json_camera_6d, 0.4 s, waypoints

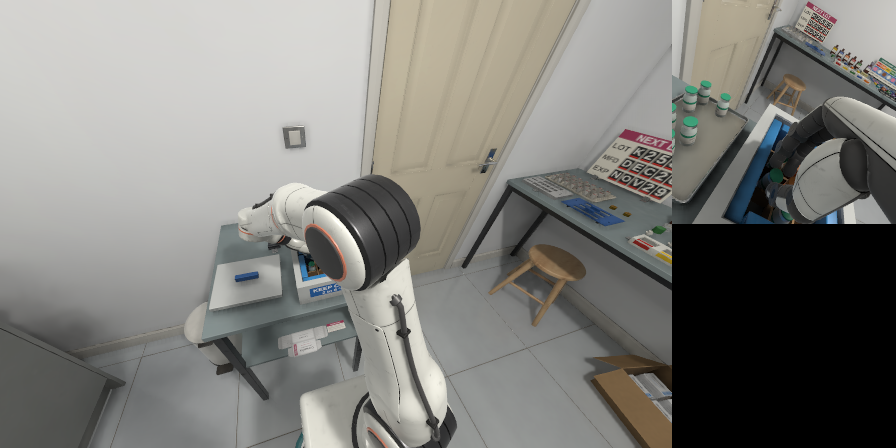R -63 109 809, 9 63 77, 95 -28 11, 19, tips 21 46 176, 34 86 178, 8 86 178, -14 58 92, -31 55 84. Base. Camera 709, 0 -76 -65
{"arm": {"position": [-0.063, 0.109, 0.809], "rotation": [-0.286, -0.725, 0.627, 0.954, -0.277, 0.114], "gripper": 0.019, "thumb": [0.021, 0.046, 0.176], "index": [0.034, 0.086, 0.178], "middle": [0.008, 0.086, 0.178], "ring": [-0.014, 0.058, 0.092], "little": [-0.031, 0.055, 0.084]}, "base": [0.000, 0.000, 0.000]}

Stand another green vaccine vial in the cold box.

{"arm": {"position": [-0.066, 0.079, 0.803], "rotation": [-0.285, -0.726, 0.626, 0.954, -0.277, 0.114], "gripper": 0.023, "thumb": [0.021, 0.044, 0.176], "index": [0.034, 0.089, 0.178], "middle": [0.009, 0.089, 0.178], "ring": [-0.014, 0.058, 0.094], "little": [-0.030, 0.055, 0.084]}, "base": [0.000, 0.000, 0.000]}
